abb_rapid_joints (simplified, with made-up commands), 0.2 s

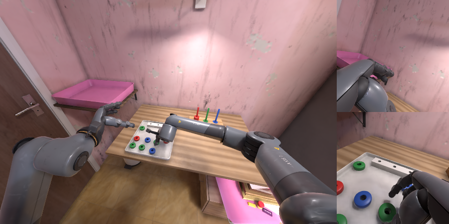R joints 60 41 -65 87 -142 59 -86, 628 -6 40, 10 38 -92, 94 -34 -4, 33, tips 17 13 123, 27 80 125, 6 44 75, -13 40 66. L joints 6 29 6 142 -154 63 -106, 520 117 332, 61 -68 -42, -80 -53 -30, 96, tips 17 13 122, 29 -106 124, 6 -107 125, -18 -107 121. Torso joints 631. Camera 138 -11 603, 81 -11 -58, -13 -99 0
T_ROB_R: MoveAbsJ [59.9,41.1,-65.1,87.1,-141.9,59.3,-85.8], v10, fine, tool0;
T_ROB_R: g_MoveTo 32.7;
T_ROB_R: Set_thumb [16.6,12.6,123.3];
T_ROB_R: Set_index [26.6,80.0,125.1];
T_ROB_R: Set_middle [5.6,43.7,74.7];
T_ROB_R: Set_ring [-13.1,40.5,66.5];
T_ROB_L: MoveAbsJ [6.4,28.7,6.4,142.2,-153.8,63.1,-106.3], v10, fine, tool0;
T_ROB_L: g_MoveTo 96.0;
T_ROB_L: Set_thumb [16.8,12.6,122.0];
T_ROB_L: Set_index [29.1,-105.9,123.5];
T_ROB_L: Set_middle [5.6,-106.9,124.6];
T_ROB_L: Set_ring [-18.0,-107.0,121.0];
Set_torso [631.2];

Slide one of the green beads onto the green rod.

T_ROB_R: MoveAbsJ [58.9,40.0,-65.4,85.9,-143.4,58.3,-85.3], v80, fine, tool0;
T_ROB_R: g_MoveTo 33.2;
T_ROB_R: Set_thumb [16.5,12.8,123.3];
T_ROB_R: Set_index [26.8,80.2,125.1];
T_ROB_R: Set_middle [5.6,44.1,74.2];
T_ROB_R: Set_ring [-13.1,40.5,66.6];
T_ROB_L: MoveAbsJ [6.5,28.7,6.4,142.2,-153.7,63.1,-106.3], v10, fine, tool0;
